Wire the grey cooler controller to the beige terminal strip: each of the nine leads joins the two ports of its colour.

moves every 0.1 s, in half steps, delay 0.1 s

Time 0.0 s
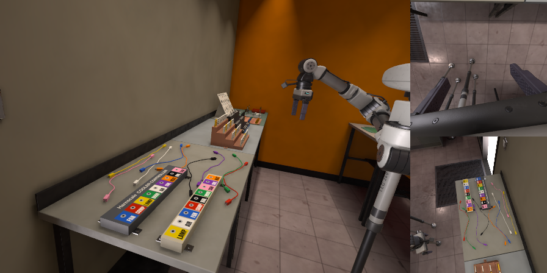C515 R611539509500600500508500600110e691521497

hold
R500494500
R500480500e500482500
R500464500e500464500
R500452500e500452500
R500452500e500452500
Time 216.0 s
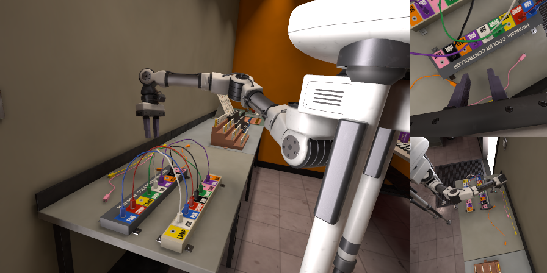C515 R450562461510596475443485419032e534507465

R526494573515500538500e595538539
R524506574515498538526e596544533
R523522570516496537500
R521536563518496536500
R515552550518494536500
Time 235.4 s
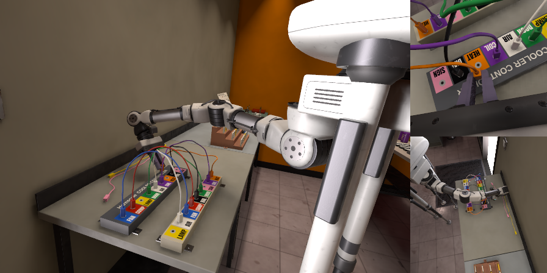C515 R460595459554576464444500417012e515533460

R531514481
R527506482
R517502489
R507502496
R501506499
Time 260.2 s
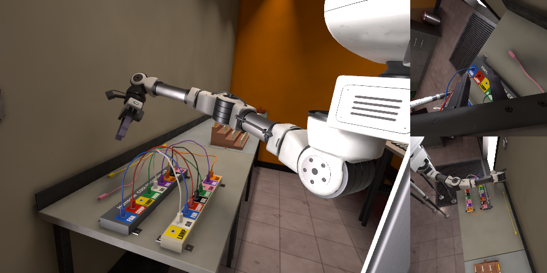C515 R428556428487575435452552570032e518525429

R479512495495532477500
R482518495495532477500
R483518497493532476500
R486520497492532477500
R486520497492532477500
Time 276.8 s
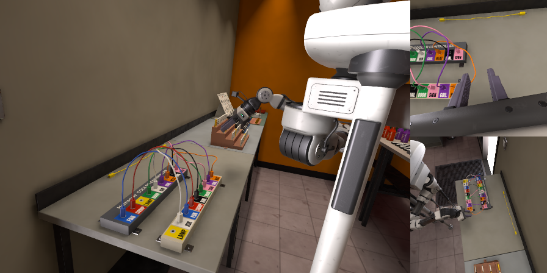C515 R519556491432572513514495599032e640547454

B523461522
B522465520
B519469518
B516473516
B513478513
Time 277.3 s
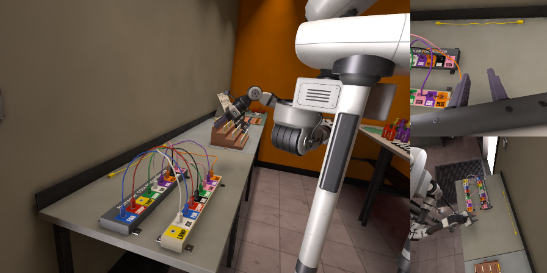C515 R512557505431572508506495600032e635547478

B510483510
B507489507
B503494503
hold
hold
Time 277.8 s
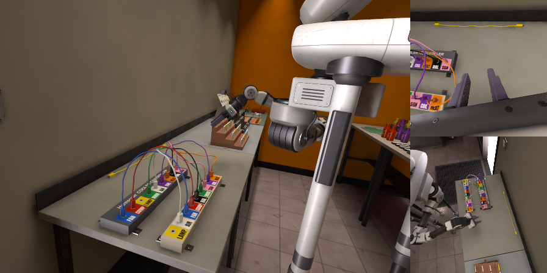C515 R509557510431572506504495600032e633547487

hold
hold
R503474500494502500500
R504446499487506501500
R508428500476512501500e491460511
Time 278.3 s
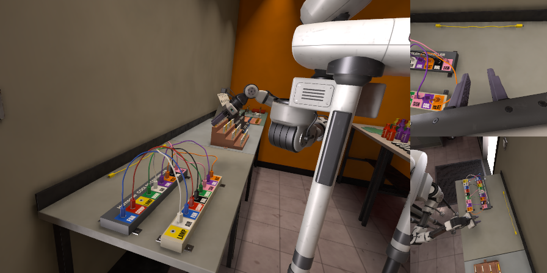C515 R510553510431572505505498600032e633546487

R507432499469516499500e490454513
R478448488463518499500
R442468475462518498500e460450536
R421486467462518498500e444452543
R417492466463518496500e440454541
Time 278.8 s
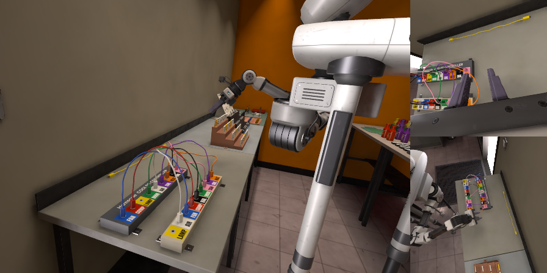C515 R504540507432573494519526595032e627535493

R419494465462518495500
R420496466463518494500
R419496465463520494500
R417498466465520492500e429462530
R417498466465518492500e426464527
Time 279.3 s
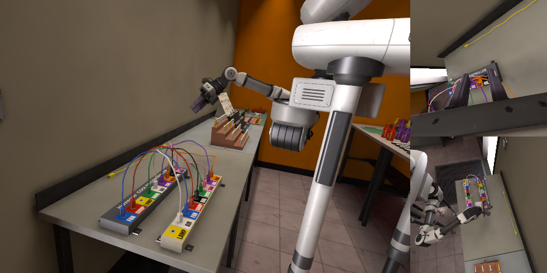C515 R483539498434573482536552577032e611525503

R420498466463518491500e425474525
R420498466463518491500e422478523
R420500466465518489500e420478518
R420502466465518487500e418482515
R420504466465518487500e415486513
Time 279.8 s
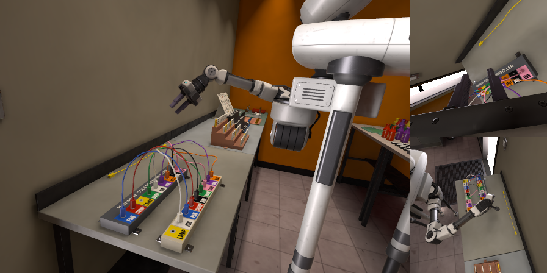C515 R463539489437571469552568551032e591518509

R420508466465518487500e418492510
R420512466466518485500e418496507
R420516466466518485500e415500504
R421520467466516482500e415506501
R426528469466516482500e418510498
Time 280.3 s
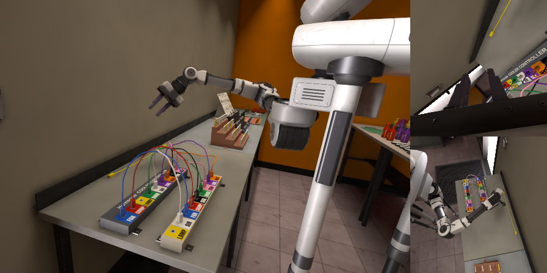C515 R443542480441568458567571520032e569516511

R427532470466516482500e421516496
R431540472468516481500
R435550473468516478540
R444560476468516478540
R452568479468516478540
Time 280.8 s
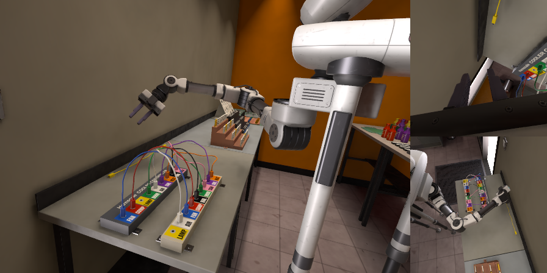C515 R425552473446565446580559491034e549521510

R465574484469516477540e455542493
R473580487469514477528e463544494
R480582491471514475500
R483584491471514475500
R483584491472514474500
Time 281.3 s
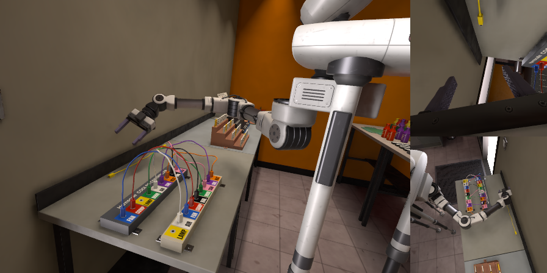C515 R418572469452560436587536467084e538532508

R483584491471514473500e471576487
R483582488472512471500e465572481
R485582487474510473500e466570477
R486568486482508481500e474560478
R490558487489506488500
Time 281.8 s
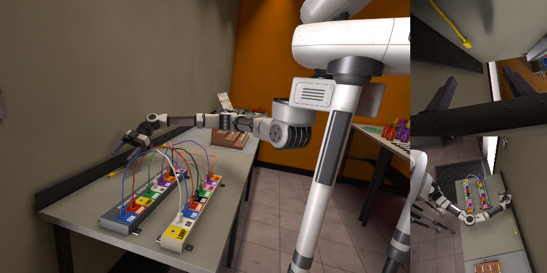C515 R414592466458554427588505453084e529549504

R495532491494502494500
hold
hold
R500500500
hold
R500508494
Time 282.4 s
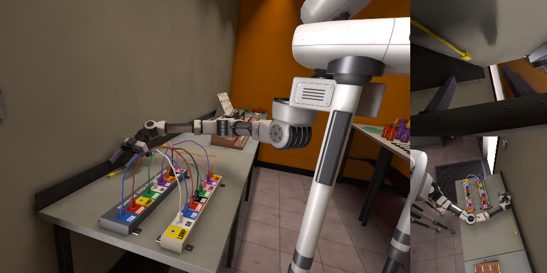C515 R413598465459553426587500451084e527556502

R500522483500502500500
R499534479
R496540482500502500500
R495536486
R495532489
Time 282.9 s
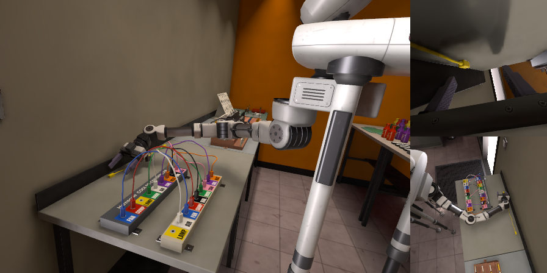C515 R412604461458553426587500450084e527559501

R496520493
R497512497
hold
hold
hold
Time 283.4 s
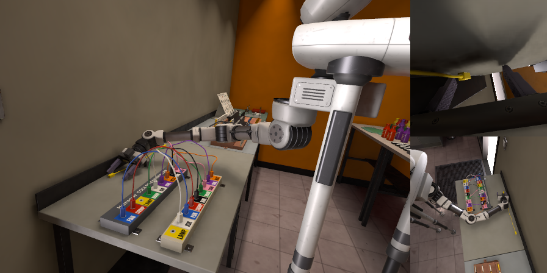C515 R412609459458553426587500450084e526562499

R500500500500500500460
R500500500500500500460
R500500500500500500460
R500500500500500500460
R500500500500500500460
R500500500500500500460
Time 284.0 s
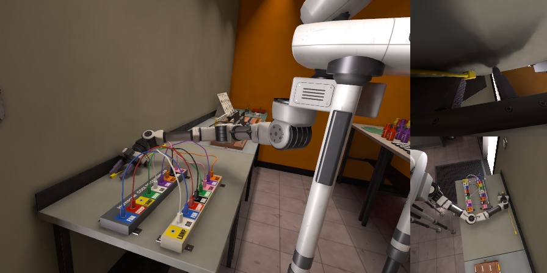C515 R412609459458553426587500450044e526562499

R500500500500500500460
R500500500500500500461
hold
hold
hold
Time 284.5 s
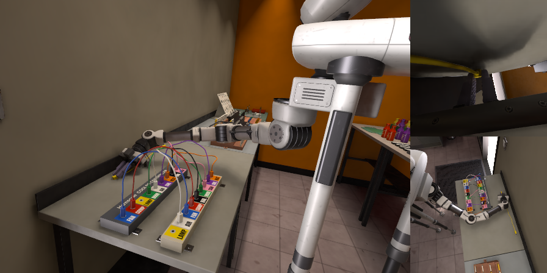C515 R412609459458553426587500450012e526562499

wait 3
R500478497500500500507
R499456490503498503500e501470510
R495448469508492511500e500466508
R491456442512486519500e493478501
R490470423515480524500e487488496
R489478422516478529500
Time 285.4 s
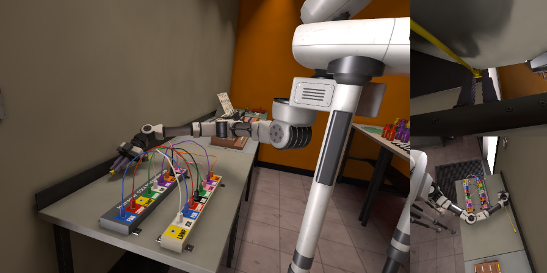C515 R410599452458553427589511456013e525557500

R490484423518476530500
R489486422518478530500
R489490419518478530500
R487490421518478530500e472496483
R489490422518476530500e471494481
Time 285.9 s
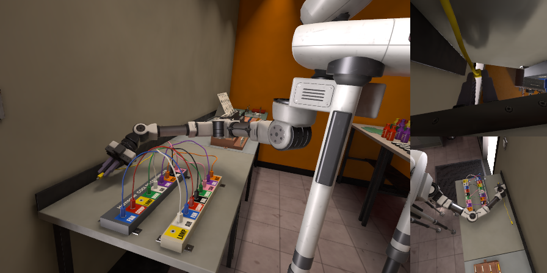C515 R408596434459554427590537476013e521557498

R490490423519476529500e469492480
R490494421519476529500e465496475
R489492419518476527500e467494474
R489492419516476529500e464494471
R489492422518476530500
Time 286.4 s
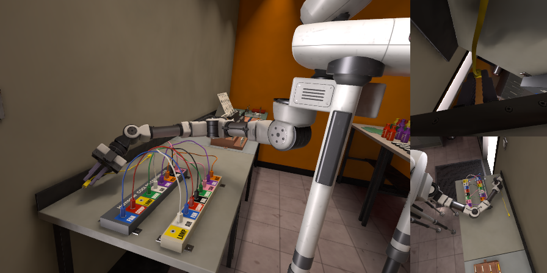C515 R405594414460555427580560502013e512555492

R489494422518476530500
R489494422518476527500
R489494422518476527500
R489494422516476529500e463488461
R490494421516476529500
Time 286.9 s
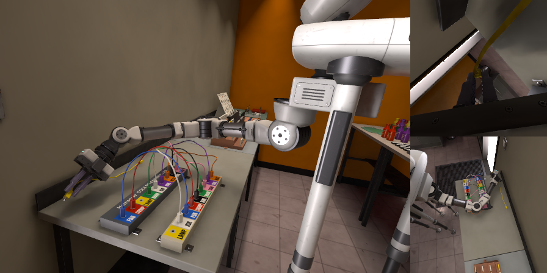C515 R403592394462557427559575528013e503554483

R490494421518474527500
R490494421518474527500
R489494422516474529500
R490494421516474529500e467492448
R489494422518474527500e463484441
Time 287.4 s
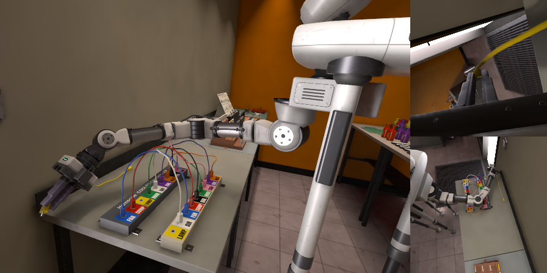C515 R400591374464559427531581550013e494553471

R490492421516474526500
R490492421515474527500
R490494421515474527500
R493492429516472526500
R503482472516472526500e488482476
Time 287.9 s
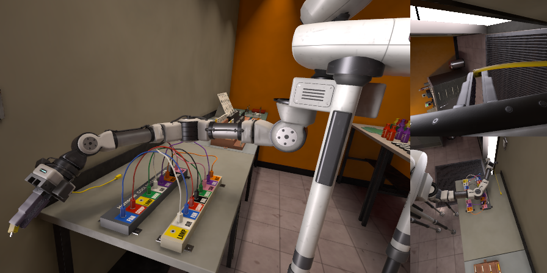C515 R398589354467561428498576565013e485551456

R514470520515472527500
R522460554515472527500
R524454560515470524500
R524454560515470524500
R523454561515470524500
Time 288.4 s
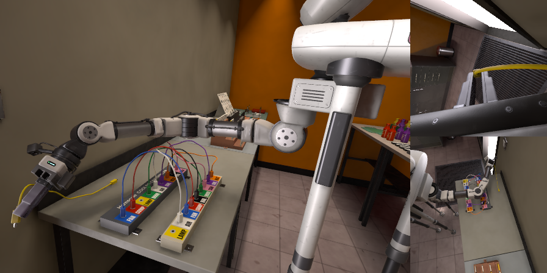C515 R401581357471564429465562570013e486547459

R524454563515470524500e519476543
R526452561515468524500
R524452560515468524500
R524454560514468523500
R523454561514468523500
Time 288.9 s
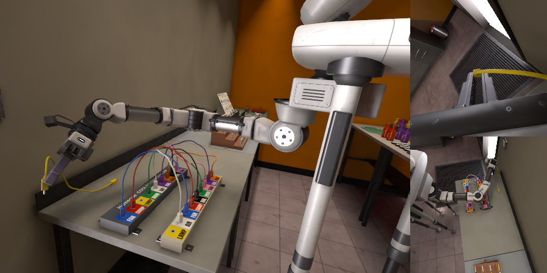C515 R407570372476567430435542563012e492543470

R524454560512468521500e519478531
R524454560514466520500
R524456563514466520500
R526460567512466521500
R527466568511466520500e519486526
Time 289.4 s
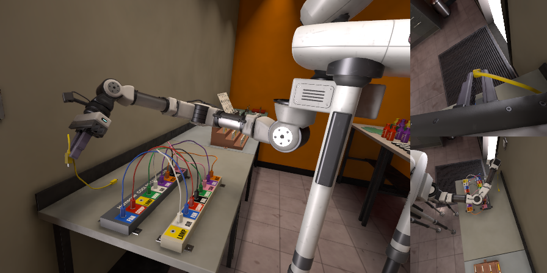C515 R413558388482571432413521545012e496538477

R528474570512466519500e524490527
R528482573512464519500e521494524
R530498571511462517500e519500523
R528510573510462516500
R527534566510462516500
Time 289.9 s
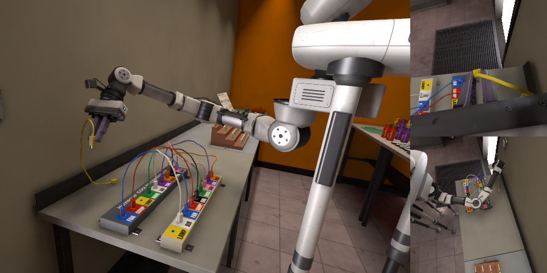C515 R420552406490575435402502518012e502537484

R523550558511464514500
R518564544510462513500
R516570534510462513500e503528503
R516576526510460510500e501528499
R519578523510460507500e500522497
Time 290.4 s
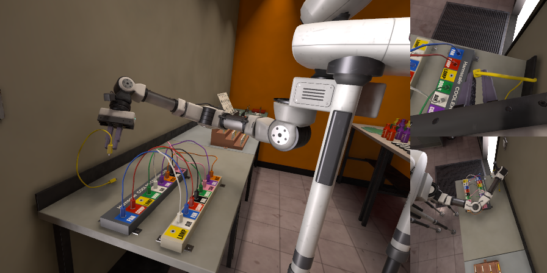C515 R425565419501580440402490484013e505544487

R524578519508460506500
R529576513507460504500
R537572504507458502500
R547564491508458500500
R557552478510460496500e496514493
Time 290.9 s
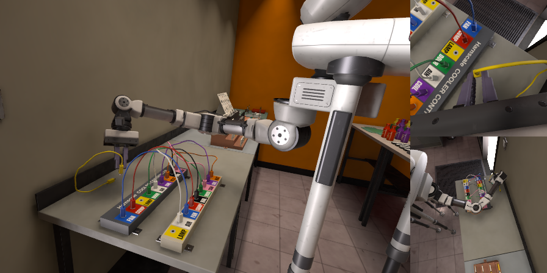C515 R432584423517584449414488450013e505551486

R563538470510462493500e490504490
R563526462509464489500e485500484
R559518460507470487500e483500483
R550514463506482492500
R539510471504492496500
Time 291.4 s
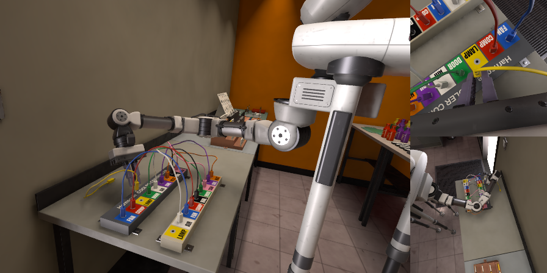C515 R448594415539586466435499424013e502553483

R523506483
R509502495
hold
hold
hold
R496502499497500503490
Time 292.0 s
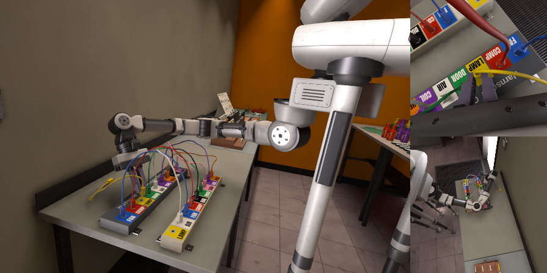C515 R453595412540586467437500423013e503554483

R492506497494500506500
R493510498494500506500
R497510500
R500512500
R500512500
